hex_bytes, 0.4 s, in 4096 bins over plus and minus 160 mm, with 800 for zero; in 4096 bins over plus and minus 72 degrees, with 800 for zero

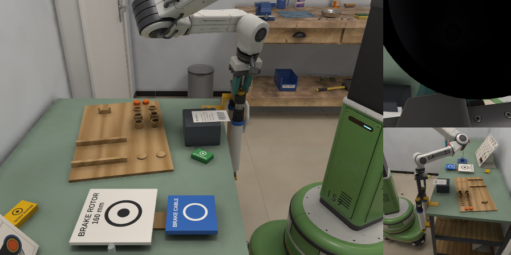R 172 450 1067, -7 97 23, 96 0 29, 30. Base. Camera 558, 0 49 87, 100 0 0

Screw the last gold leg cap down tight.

7E981D7FB6C97FBCECC8F800800800
